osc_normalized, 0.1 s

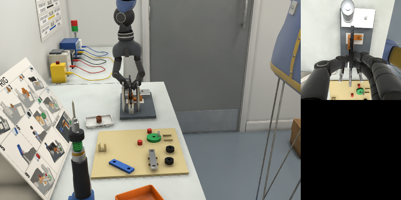R 703 -181 114, -5 0 -100, -100 -5 5, 5, tips 0 -14 176, 15 13 178, -15 14 177. Camera 622 989 520, 0 -93 -38, -100 0 -1

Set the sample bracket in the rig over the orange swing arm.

[-0.001, -0.002, -0.001, 0.000, 0.000, 0.000, 1.00, 0.000, 0.000, 0.000, 0.000, 0.000, 0.000, 0.000, 0.000, 0.000]
